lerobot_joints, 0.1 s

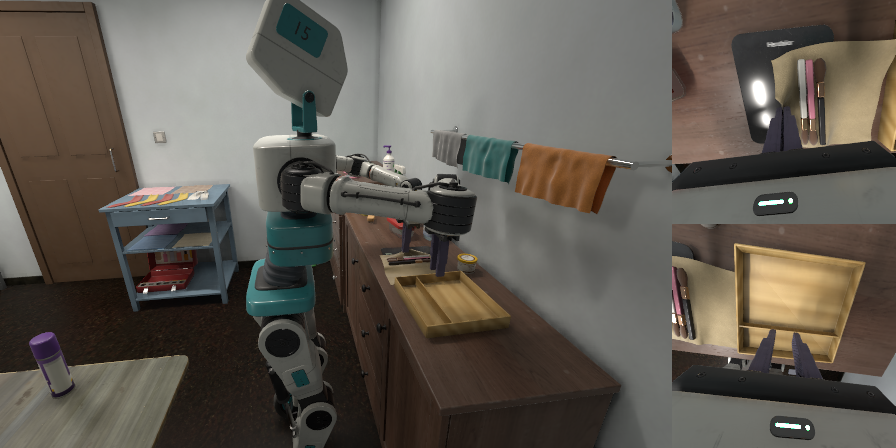R joints 87 35 -93 103 -94 86 -111, 443 -129 123, 0 0 -100, -1 -100 0, 31. L joints 74 37 -90 98 -106 87 61, 456 179 49, -1 8 -100, -1 -100 -8, 2. Torso joints 395. Base. Camera 32 -932 588, 12 93 -35, 99 -14 -2
{"right_j1.pos": 86.8, "right_j2.pos": 34.6, "right_j3.pos": -92.9, "right_j4.pos": 103.1, "right_j5.pos": -93.7, "right_j6.pos": 85.9, "right_j7.pos": -110.8, "right_grip.pos": 24, "left_j1.pos": 74.3, "left_j2.pos": 36.9, "left_j3.pos": -89.6, "left_j4.pos": 97.8, "left_j5.pos": -105.6, "left_j6.pos": 87.1, "left_j7.pos": 61.5, "left_grip.pos": 1, "t1.pos": 395.4, "forward.pos": 0.0, "left.pos": 0.0, "turn_left.pos": 0.0}

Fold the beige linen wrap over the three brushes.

{"right_j1.pos": 86.8, "right_j2.pos": 34.6, "right_j3.pos": -92.9, "right_j4.pos": 103.1, "right_j5.pos": -93.7, "right_j6.pos": 85.9, "right_j7.pos": -110.8, "right_grip.pos": 24, "left_j1.pos": 72.2, "left_j2.pos": 41.1, "left_j3.pos": -88.6, "left_j4.pos": 98.3, "left_j5.pos": -104.8, "left_j6.pos": 82.7, "left_j7.pos": 57.7, "left_grip.pos": 0, "t1.pos": 395.5, "forward.pos": -0.1, "left.pos": 0.0, "turn_left.pos": 0.0}
